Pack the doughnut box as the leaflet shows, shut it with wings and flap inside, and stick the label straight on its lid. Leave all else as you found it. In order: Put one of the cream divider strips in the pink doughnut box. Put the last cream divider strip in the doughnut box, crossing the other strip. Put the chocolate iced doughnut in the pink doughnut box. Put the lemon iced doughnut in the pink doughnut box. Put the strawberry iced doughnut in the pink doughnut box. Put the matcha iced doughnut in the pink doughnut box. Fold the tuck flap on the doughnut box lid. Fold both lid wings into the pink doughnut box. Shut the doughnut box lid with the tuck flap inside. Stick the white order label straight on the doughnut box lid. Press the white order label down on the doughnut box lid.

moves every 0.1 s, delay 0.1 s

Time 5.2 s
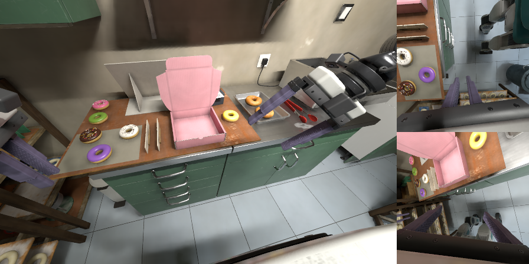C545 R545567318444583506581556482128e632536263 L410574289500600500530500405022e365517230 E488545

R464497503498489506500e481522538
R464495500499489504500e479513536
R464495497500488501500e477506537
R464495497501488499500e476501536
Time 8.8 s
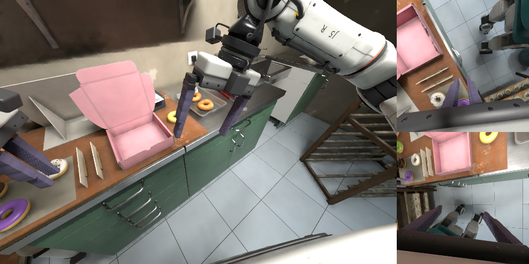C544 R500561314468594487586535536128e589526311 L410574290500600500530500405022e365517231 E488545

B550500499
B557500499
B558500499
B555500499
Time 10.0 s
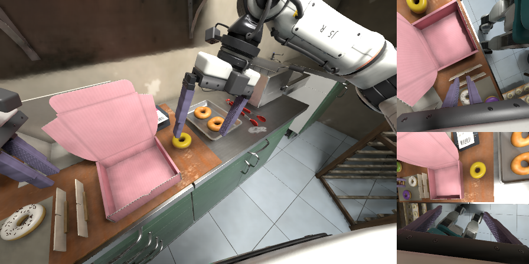C544 R499561314468594487586535536128e589526311 L410574290500600500530500405022e365517230 E488545

B505500556
B504500549
B503500534
L501500501 B502500515
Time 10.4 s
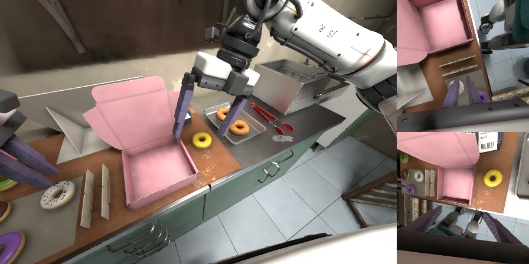C545 R499561314468594487587534536128e588526312 L409574289500600500530500405022e365518227 E488545

R502500501
R502500500
L501500500
L500500500
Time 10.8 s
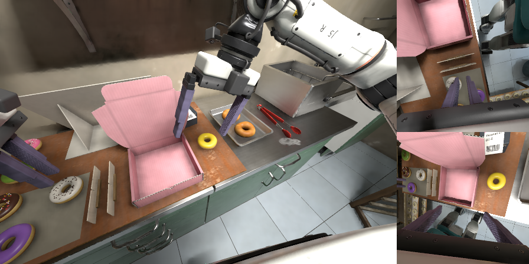C545 R500561314468594487587534536128e589526310 L410574289500600500530500405022e365518230 E488545

hold
hold
E501500
E516498
E544496
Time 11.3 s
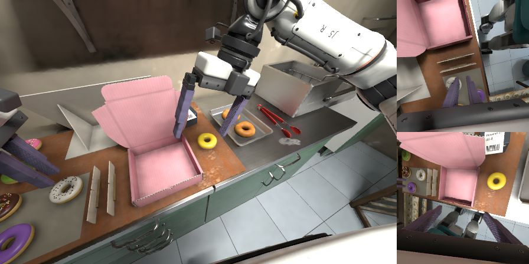C545 R500561314468594487587534536128e589526310 L410574289500600500530500405022e365517230 E488545

E575493
E593491
E590491
E566493
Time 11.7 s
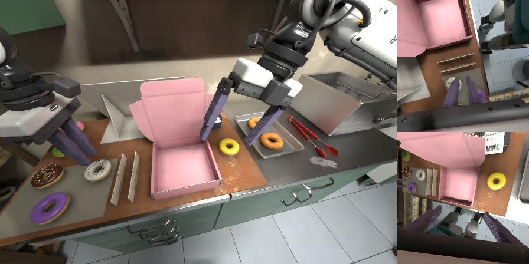C543 R520561310466594495593534513128e606526284 L427574310500600500505500400022e369518264 E503543

hold
hold
hold
hold
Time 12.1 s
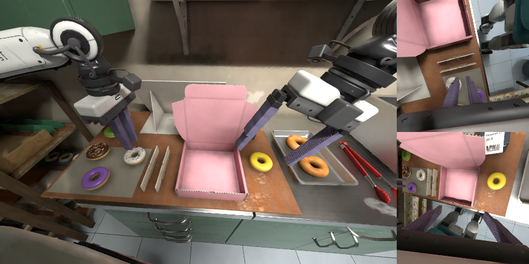C542 R537562303466594503594534492128e615527258 L446575323500600500483500402022e379518291 E515542

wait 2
L500501501
L497503507502497499500
L492506515504494498500
L486511526507490497500
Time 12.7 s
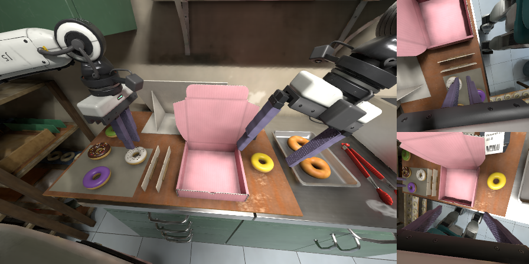C542 R537562302466594503593534491128e615527257 L446575325500600501484501401022e379519291 E516542

L482516537510486495500
L478517544511482494500
L476516547512481493500
L476515549512481492500
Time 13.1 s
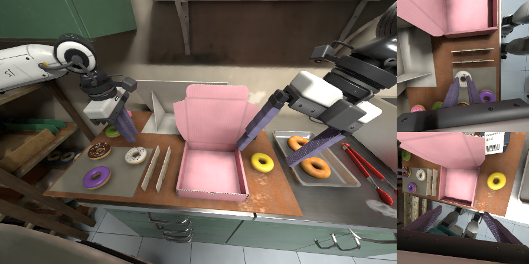C542 R537562302466594503593534491128e615527257 L439581339505599514504514401022e375525287 E516542

L475513550512481491500
L475511550511480491500
L475509550510480491500
L476507551510481491500
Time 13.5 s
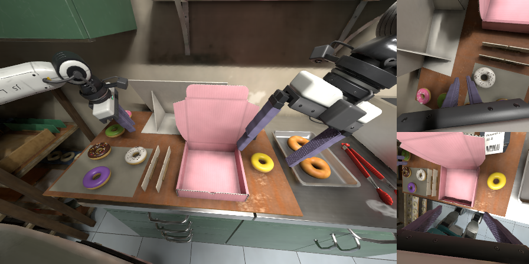C542 R537562302466594503593534491128e615527257 L429587358511595530531526409022e371530283 E516542

L476505551509481490500e504499506
L476503551507481490500
L476501551506482491500
L477500551505483491500
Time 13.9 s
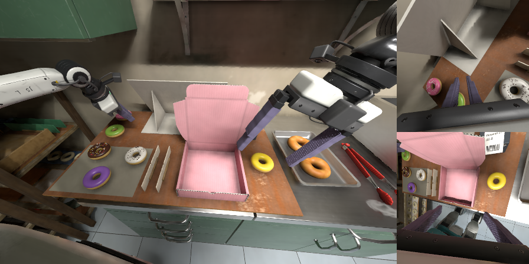C542 R537562302466594503594534491128e615527257 L418590383513588546563529428022e373530286 E516542

L477498551504483491500
L478497550502483492500
L480496547500485493500
L485496538500488495500
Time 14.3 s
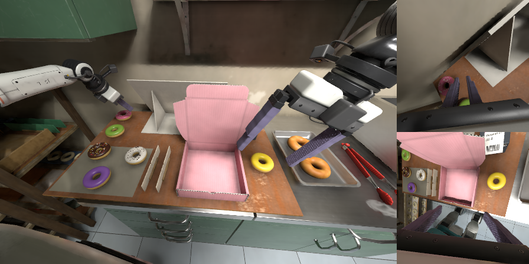C542 R537562302466594503594534491128e615527257 L408590402511585552580523445022e382529296 E516542

L489497527500491497500
L495498515500495498500
L499498506
hold
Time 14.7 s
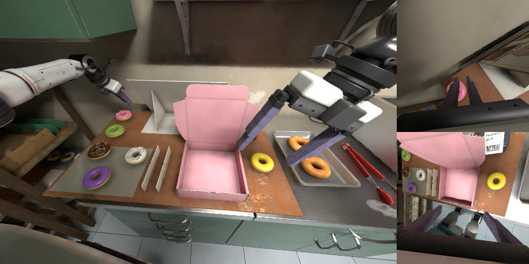C542 R537562302466594503594534491128e615527257 L402589416509585553589516458022e392530306 E516542

hold
hold
R497500501500504504460 L505501493501506502503
R492500501499509510460 L511501483502513504500
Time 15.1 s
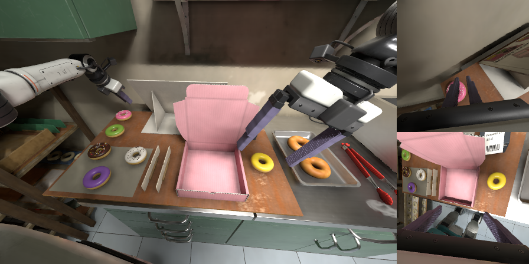C542 R537562302466594503594534491128e615527257 L402589417509584553590516459022e393530306 E516542

R486500502497516518460 L520500470504522507500
R481500503495521525500 L528500460505530510500e468498469
R479500503492523529460 L533500454505535514495
R479499504489523532460 L536500453505536518500
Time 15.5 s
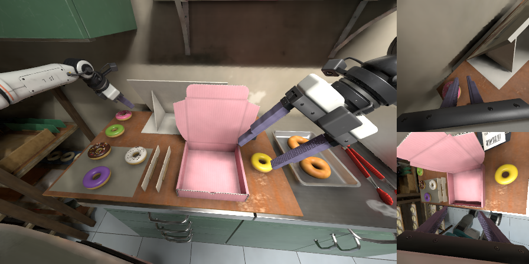C542 R532562303445583510578555470088e621534250 L410589405517583553570528435025e381530296 E516542

R479498504487521534460 L536500453504535520500
R479497504485519534475 L536499453503535521506
R481497504484515533500 L536499454502536523500
R483497503485511531500 L536501454502536524500
